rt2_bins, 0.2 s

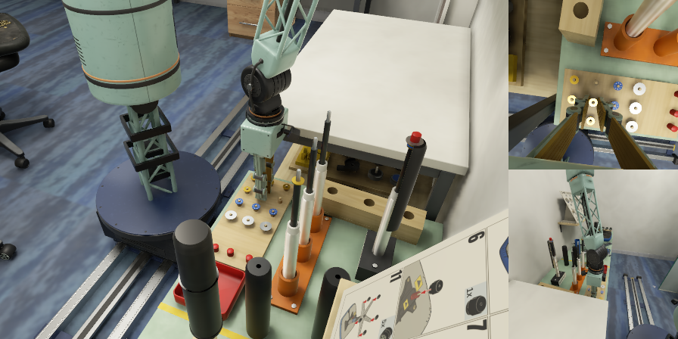R 189 -509 41, 0 0 -100, -78 -63 0, 21. Base. Camera -213 -1197 799, 36 67 -65, 88 -48 0

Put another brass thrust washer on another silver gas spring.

0 128 128 129 128 128 128 236 128 128 128
